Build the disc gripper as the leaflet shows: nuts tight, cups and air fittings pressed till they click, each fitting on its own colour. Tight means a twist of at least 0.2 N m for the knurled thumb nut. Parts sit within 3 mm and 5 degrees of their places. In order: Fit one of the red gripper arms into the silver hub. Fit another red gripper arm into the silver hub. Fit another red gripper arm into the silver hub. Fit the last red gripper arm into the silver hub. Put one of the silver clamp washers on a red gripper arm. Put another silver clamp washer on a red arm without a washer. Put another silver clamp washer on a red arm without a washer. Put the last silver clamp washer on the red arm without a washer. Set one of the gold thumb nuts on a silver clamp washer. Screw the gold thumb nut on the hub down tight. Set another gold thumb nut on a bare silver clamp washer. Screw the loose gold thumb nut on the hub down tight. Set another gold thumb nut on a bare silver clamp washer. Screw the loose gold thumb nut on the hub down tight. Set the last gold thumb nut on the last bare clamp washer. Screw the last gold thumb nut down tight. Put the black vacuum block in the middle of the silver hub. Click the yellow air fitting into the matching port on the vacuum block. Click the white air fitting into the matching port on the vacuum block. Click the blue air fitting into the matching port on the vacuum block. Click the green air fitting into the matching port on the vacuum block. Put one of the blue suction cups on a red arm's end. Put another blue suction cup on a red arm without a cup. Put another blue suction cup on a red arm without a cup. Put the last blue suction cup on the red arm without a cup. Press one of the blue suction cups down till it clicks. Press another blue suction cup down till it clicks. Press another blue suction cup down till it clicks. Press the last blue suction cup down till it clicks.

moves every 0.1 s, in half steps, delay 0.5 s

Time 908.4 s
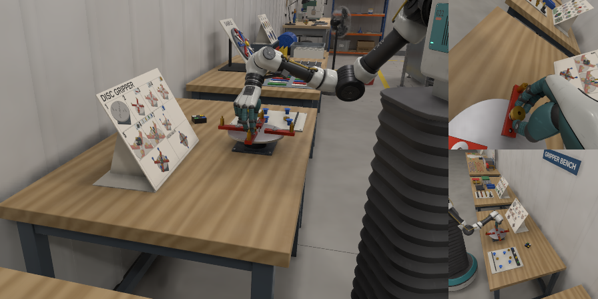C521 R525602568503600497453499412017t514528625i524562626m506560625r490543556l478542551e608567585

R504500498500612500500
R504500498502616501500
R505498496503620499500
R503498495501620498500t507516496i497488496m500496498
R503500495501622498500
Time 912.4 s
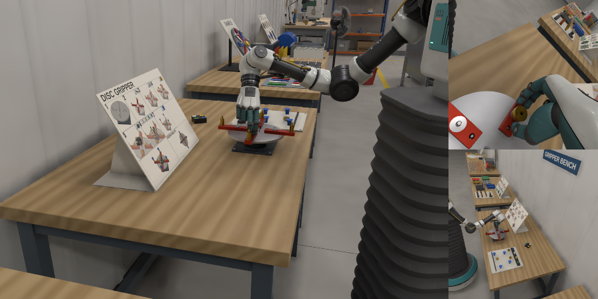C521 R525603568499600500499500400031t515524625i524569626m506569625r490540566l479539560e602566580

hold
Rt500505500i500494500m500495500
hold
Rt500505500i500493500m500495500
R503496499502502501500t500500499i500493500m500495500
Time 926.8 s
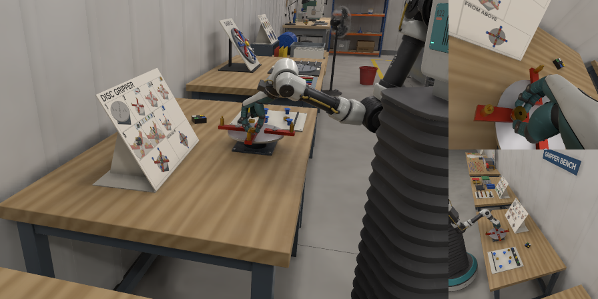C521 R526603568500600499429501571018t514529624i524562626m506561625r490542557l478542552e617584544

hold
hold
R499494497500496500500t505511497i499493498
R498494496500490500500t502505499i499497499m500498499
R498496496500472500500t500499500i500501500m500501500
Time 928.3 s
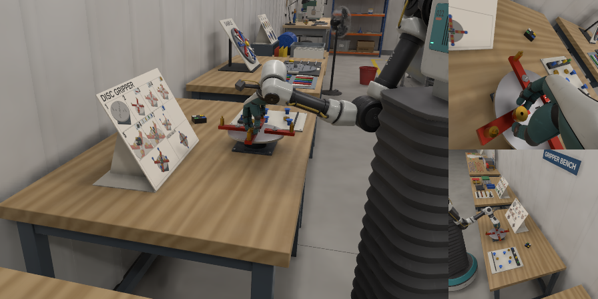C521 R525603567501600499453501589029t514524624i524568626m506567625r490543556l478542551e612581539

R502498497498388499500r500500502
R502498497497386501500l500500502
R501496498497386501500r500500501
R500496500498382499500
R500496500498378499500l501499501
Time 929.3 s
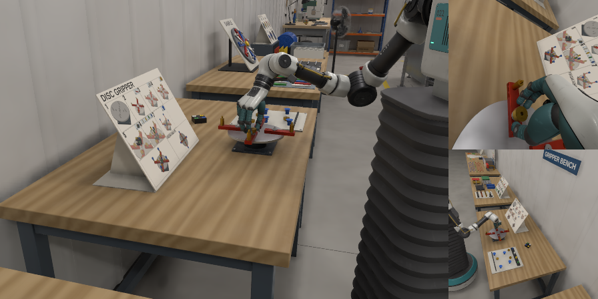C521 R526603568500600502438501422030t515524624i524569626m506570625r490540566l478540559e616571585

hold
hold
R503496499i500498500m500498500
Rt500504501i500495500m500495500
R503498499i500495500m500495500
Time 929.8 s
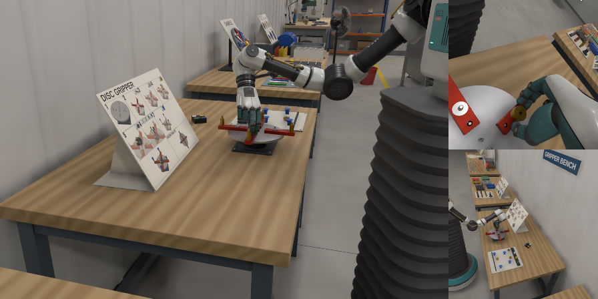C521 R525603567499600500515500401030t515524624i524569626m506570625r490540566l479539559e595564576

Rt500504500i500494500m500495500
R504496501500502500500t500506500i500494500m500495500
R503496499500504500500t500501500i500499500m500497500
R503496499500510500500t501506499i499498499m500498499
R503496499500526500500t502511497i499495498m500495497r500500497l500500498
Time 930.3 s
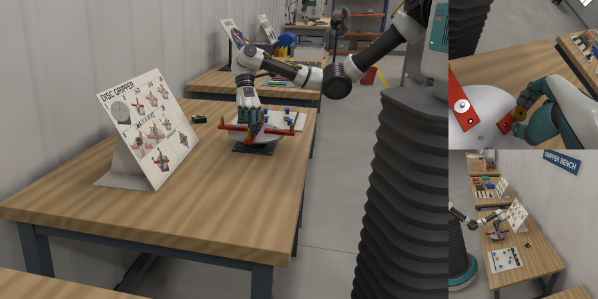C521 R525603568500600500517500401027t515525624i524567626m506568626r490540566l479539559e594564575

R503496499500548500500t502513496i499494498m500494497
R503498499502580501500t502510497i499495498m500495497r500500497l501500497
R503496499502604501500t502511497i499494498m500494497r500500497
R504496498500618500500t502512496i498493498m500493497r500500497l501501497
R502496497499620502500t502513496m500492497r500500497
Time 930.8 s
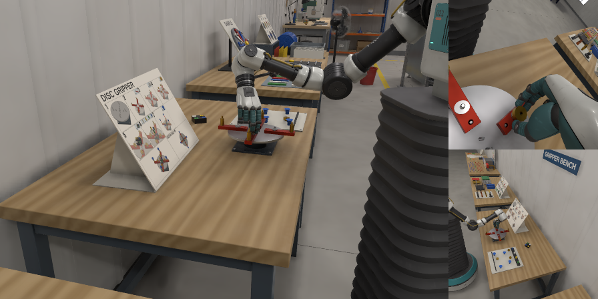C521 R526603568500600500514500401021t514528625i524563626m506564626r490540566l479539559e595564576

R502496497499620502500i498492498r500500497l500500498
R502496497501616503500t502512497r500501497l500500498
R501496498502614501500
R501496498502614501500
R501496498502614501500r499501499l500501499
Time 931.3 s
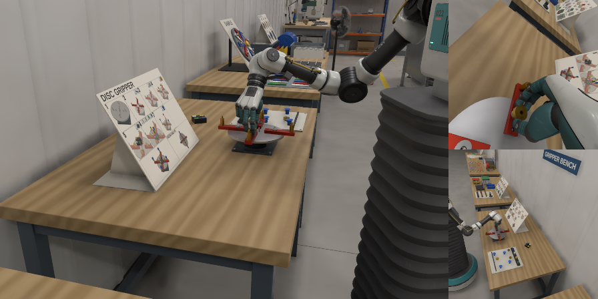C521 R526603568501600501448501414018t515530624i524563625m506564625r490540561l479539555e613569585

R501496498503616499500
R501496498503616499500
R501496498501620498500t501513496r500501499l500501499
R501496498501626498500
R501496498501626498500
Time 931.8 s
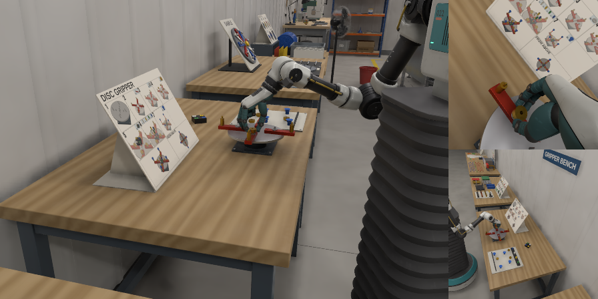C521 R526603568500600499400500495019t515530624i524563626m506564625r490541558l479540553e625581570

R502496497504626498500
R502494497503614499500r500501499
R501494498503594499500
R503494499500558500500
hold
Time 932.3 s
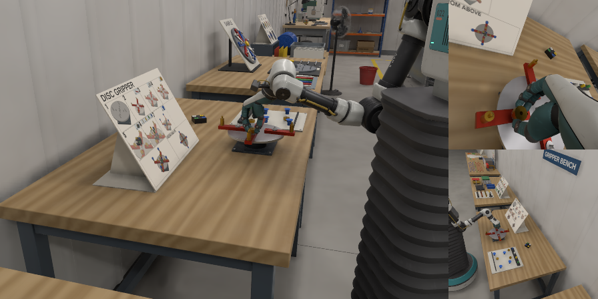C521 R526603568500600498442501582019t515529624i523563625m506563625r490542556l478542551e615583542

hold
R504494498500500500500
hold
Rt502510498i500496499m500496499
R501494498500496500500t500503500i500499500m500499500
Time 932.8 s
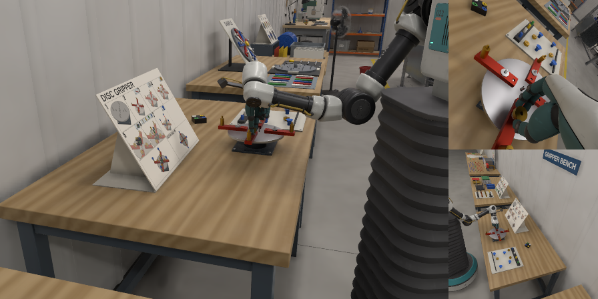C521 R526603568500600500524500597019t514529624i523562625m506563625r490543556l478542551e597574536

R501494498500488500500t500499500i500501500m500501500
R501496498500470500500t500497500i499503500m500503500
R501496498500448500500t500496499i499505499m500505499
R504498498500416500500i500504500
R504498498500390500500i500504500m500502500r500499502l500499501
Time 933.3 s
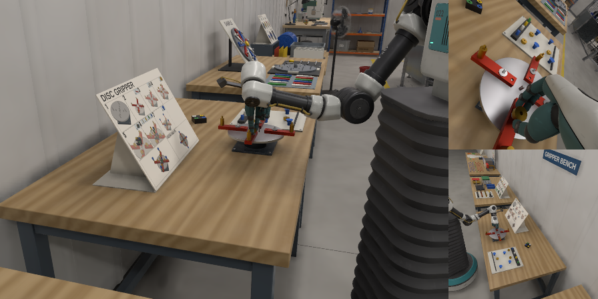C521 R526603568500600500526500597019t515529624i524562625m506563625r490543556l478542551e597574536

R503498499500376500500r500499504l500499504
R503496499501372503500m500501501r500498507l500499503
R501496498501376503500t501500501r500499506l501499505
R501496498499378502500
R499496497499382502500r500500502l500500503
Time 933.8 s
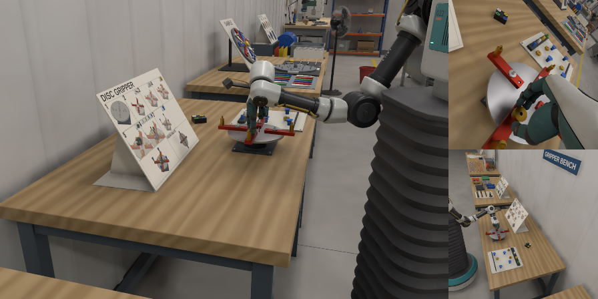C521 R525603568500600499491501600028t514524624i523567625m506568625r490543556l478542551e604578536

R501496498499386502500r500500502l500500502
R502498497498388499500r500500502
R502496497498390499500
R499496497498388499500l501499501
R499496497497388501500
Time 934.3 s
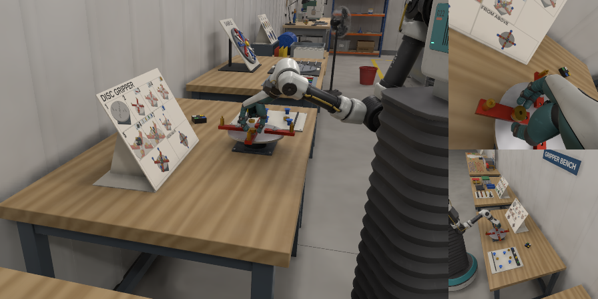C521 R526603568501600500410500543031t515524624i523569625m506570626r490541563l479540557e622584553

R498496499497386498500
R500496500497382498500
R501494498497380498500
R502496497498388499500
R501494496498404499500
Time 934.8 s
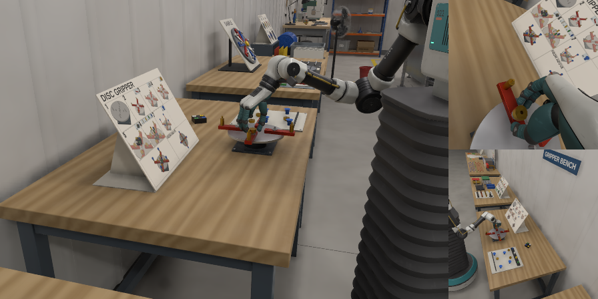C521 R526603568500600502413501450030t515524625i523569625m506570626r490541566l479539559e622575582

R502494497498442499500
hold
hold
hold
Rt500502500i501499500m500498500
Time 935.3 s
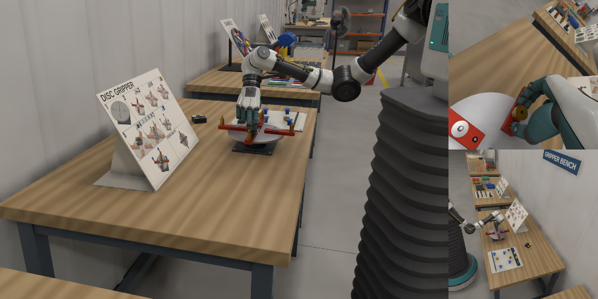C521 R526603568500600501492501400030t515524625i523569625m506570626r490540566l479539559e602566580

Rt500506500i501495500m500494500
Ri500495500
Rt500506500i500495500m500494500
Rt500500499i500495500m500494500
R501496498501504498500i500495500m500499499
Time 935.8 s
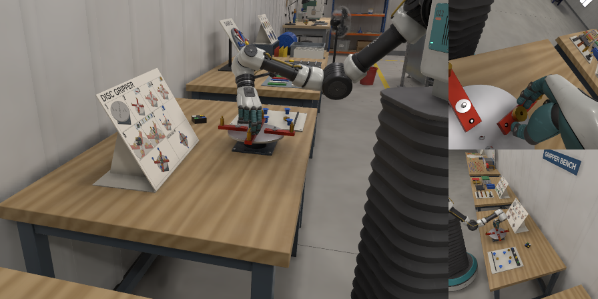C521 R526603568500600500517500402030t515524625i523569625m506570626r490540566l479539559e595564576

R501498498501510498500t500508498i499498499m500497498
R501498498502526501500t501514497i499497498m500495497r500500498l500500498
R503496499502548501500t501516497i499496498m499494498r500500497
R503496499500580500500t501512497m499495498l501500497
R503498499500604500500r500500497
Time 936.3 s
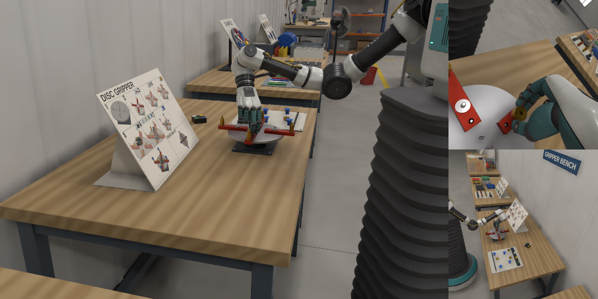C521 R526603568500600500517500401021t515527625i524564626m507563626r490540566l479539559e594564576

R504498498499616502500t502512497i499493499m500494498r500500497l501501497
R502498497501620503500t502514496i499492498m500492497
R501496496501620503500r500500497l500500498
R501496496499618502500i498492497l500500498
R501496496500616500500r500501497l500500498
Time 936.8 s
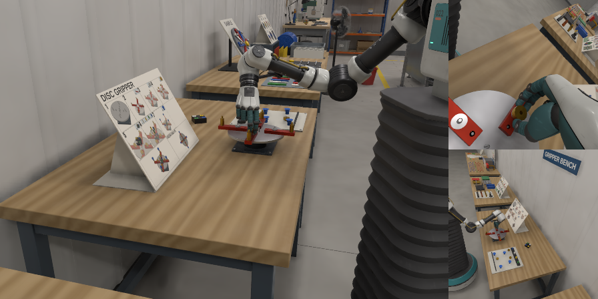C521 R525603568501600501485501401018t515530624i524564625m506563625r490540563l479539557e603567581

R501496496502614501500
R499496497503612499500
R501496498503616499500t503515496m500493497r499501499l500501499
R501496498503620499500
R499496497503626499500
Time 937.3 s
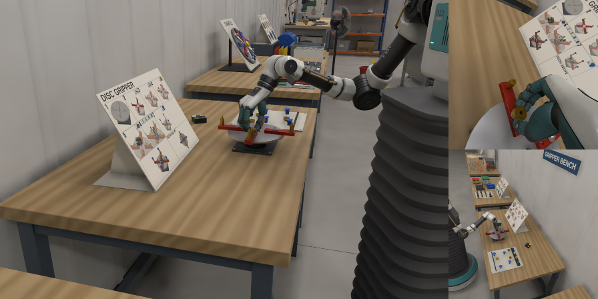C521 R526603568501600499409501459018t514530624i524563625m506563625r490540559l479539553e623576581

R499496497501628498500r500501499l500501499
R499496497501628498500
R499496497502622497500
R499496497502614497500
R501496498502592497500
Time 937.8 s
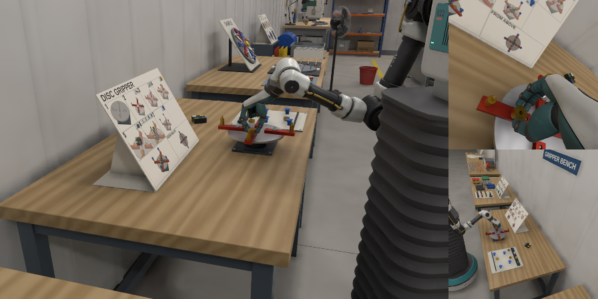C521 R526603568500600498415501552018t515529624i523564625m506562625r490542557l479541552e621584551

R501496498501554498500
R501494498501520498500
hold
hold
R501496498501498498500t503514496i499494498m500495498
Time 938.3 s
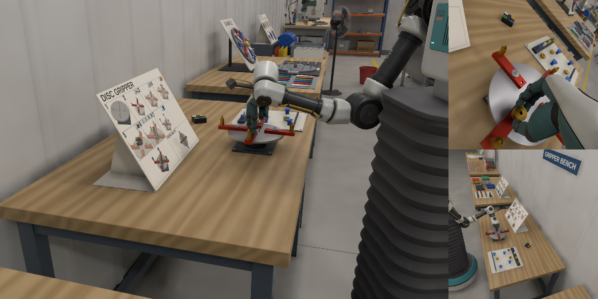C521 R526603568499600499501501600018t515529624i523563625m506562625r490542556l478541551e603577536

R501496498501490498500t501506498i500497499m500498499
R501496498500472500500t500499500i500501500m500501500
R501496498500450500500t500498500i500503500m500503500
R501496498500418500500t500496500i500505500m500504500
R502496497501392498500t500496500i500505500m500506500r500498502l500498502
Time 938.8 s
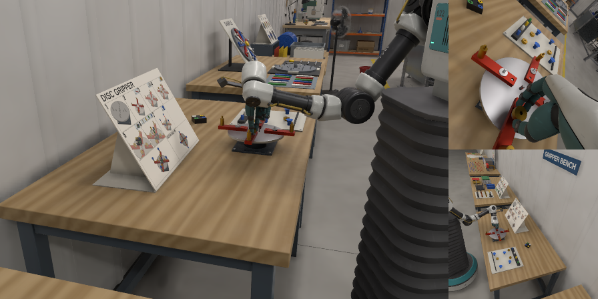C521 R526603568499600500525501597018t514529624i523563625m506562625r490542556l478541551e597574536

R504496498500378500500i500503500m500505500r500498506l500498505
R504496498500374500500t500499500m500503500l500499504
R503496499502374501500l501500502
R501498498502378501500r500500502l500500503
R501498498499382502500r500500502l500500503
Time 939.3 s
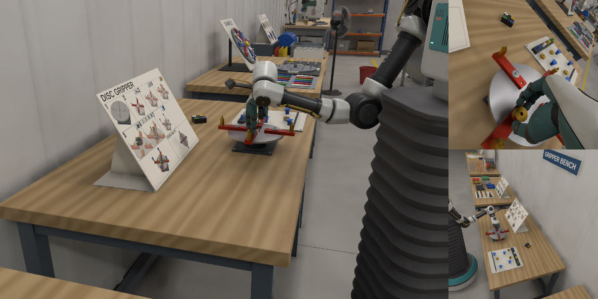C521 R525603568500600499483501599026t515525624i524567625m506566625r490542556l478541551e604578537

R501498496498386499500r500500502
R502496497498388499500r500500502l501500502
R502498497498390499500r500500502
R501496498498390499500r500500502
R498496499498384499500
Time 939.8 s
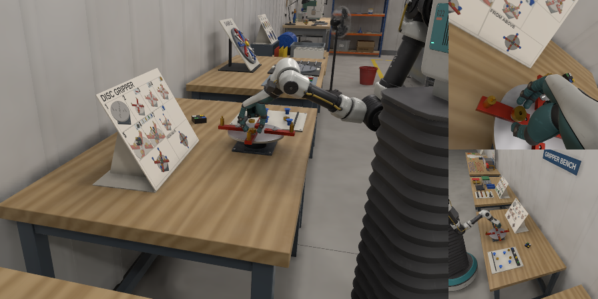C521 R526603568500600501406500535031t515524624i524569625m506570625r490540563l478539556e621584552

R500496500497380498500
R500496500497380498500
R501496498497380498500
R501496496498388499500
R502494497498404499500
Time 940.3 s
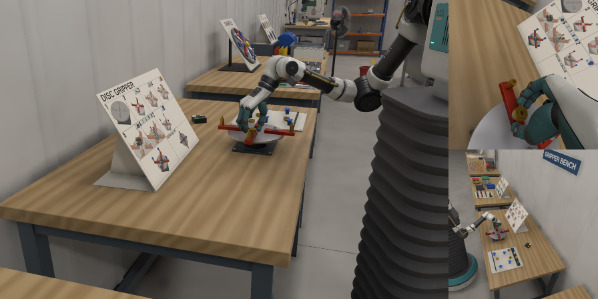C521 R526603568500600502417501444031t515524624i524569625m506570625r490540566l479539559e622576581

R502494497499442497500
R504494498
hold
hold
Rt500502500m500499500
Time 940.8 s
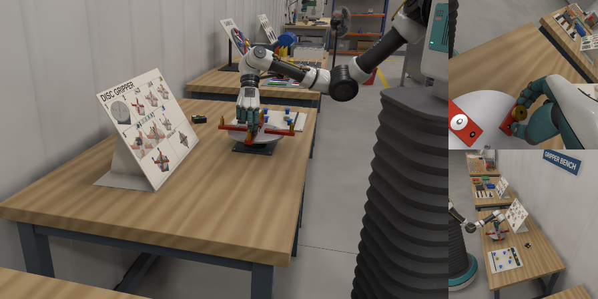C521 R525603568499600501501501400031t515524624i524569625m506570625r490540566l479539559e601566580

Rt500506500i500496500m500495500
R503496499499502502500
Rt500505500m500495500
Rt501500500i500496500m500495500
R502496497500504500500m501500500
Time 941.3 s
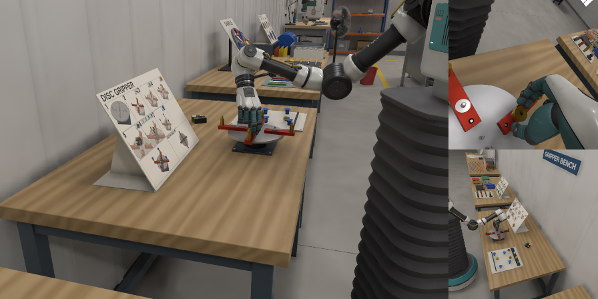C521 R526603568500600500518500402031t515524624i524569625m506570625r490540566l479539559e594564575

R501498498500508500500t500499500i500496501m500501500
R503498499500526500500t500506499i500501500m500497499
R503498499500548500500t501511497i499498498m499494498r500500498l500500498
R503498499500580500500t501512497i499496498m500493498r500500497
R501496498500604500500t502513496i499494498m500493497r500500497l501500497
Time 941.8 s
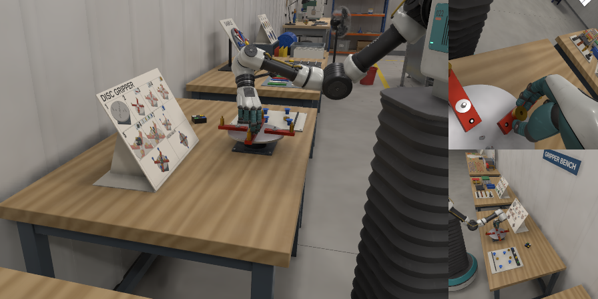C521 R526603568500600500517500401022t515528625i524564625m506565626r490540566l479539559e595564576

R502496497500616500500t501513496i499493498m500492497r500500497
R502496497501616503500r500500497l501501498
R502496497501614503500r500500497l500500498
R502496497501612503500r500500497l500500498
R499496497500610500500
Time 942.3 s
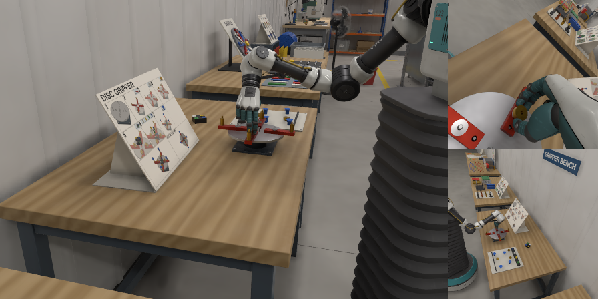C521 R526603568501600500476500403019t515530624i524564625m506564625r490540564l479540557e603567581

R499496497500612500500t502512497r500501497l500501498
R501496498503612499500
R501496498503614499500
R501496498503616499500r499501499l500501499
R500496500501620498500
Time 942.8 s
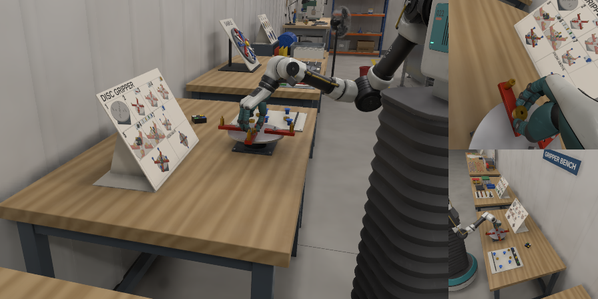C521 R526603568500600499407500464018t514531624i524564625m506564625r490540559l479540554e623576581

R501496498502624497500
R501496498502626497500t501514496r500501499l500500499
R501496498503626499500
R501496498503614499500
R503494499503602499500
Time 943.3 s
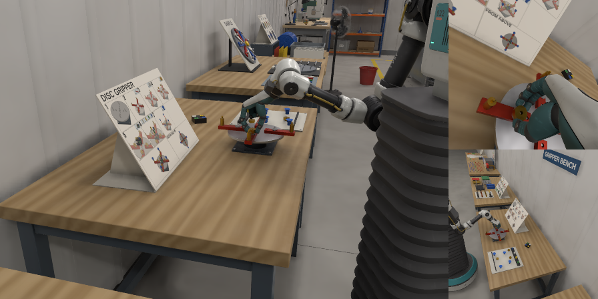C521 R526603568499600499418500557018t515530624i524564625m506564625r490541557l478541552e622584552

R503494499501564498500
R503494499500530500500
Rt502514496i499495499r500501500
hold
hold
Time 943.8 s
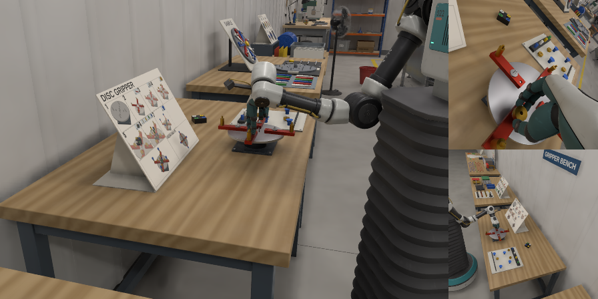C521 R526603568500600500505500600018t515530624i524563625m506563625r490542556l478542551e604577536

R503496499500494500500t501508498i499497499m500496499
R503496499500488500500t500501500i500499500m500499500
R503496499500472500500t500498500i500502500m500502500
R501496498498450499500t499497500i500504500m500504500
R501498498498418499500t499497500i500505500m500505500
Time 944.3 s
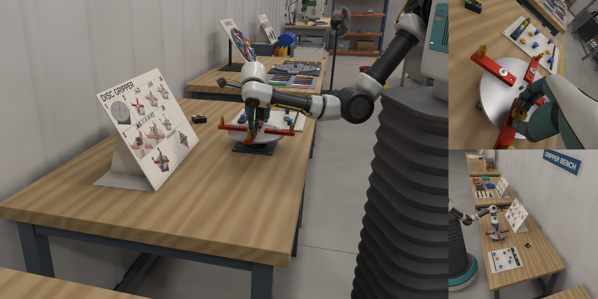C521 R526603568500600500526500596018t515530624i524563625m506563625r490543556l478542551e597574536

R502498497500390500500i500503500
R504498498502376501500
R504496498501372503500r500499502l500499501
R501496498499374502500i500501500r500499504l501497503
R501496498499376502500t500499500m500501500r500498506l501498505
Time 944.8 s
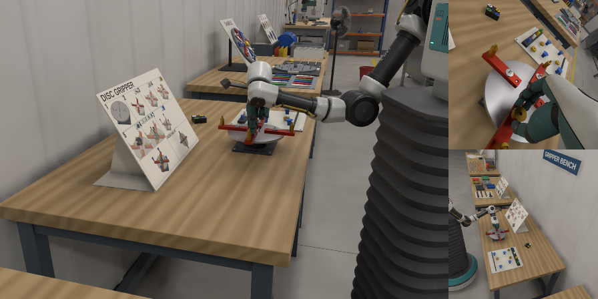C521 R526603568500600500502500600025t515526625i524566625m506566625r490543556l478542551e601576536

R499496497500380500500r500499503
R501496496499386502500r500500502
R501496496497388501500r500500502l500500502
R502498497497390501500r500500503
R501496498498388499500l500500502
